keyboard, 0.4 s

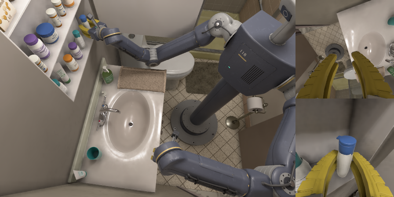R -344 727 760, -75 28 60, 62 -1 79, 31. L 82 778 51, 1 100 8, -95 -1 30, 41. Camera 1066, 2 92 39, 100 -2 0

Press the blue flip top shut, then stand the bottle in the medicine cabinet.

R> a12 f14 w1 e1 x5 L> x1
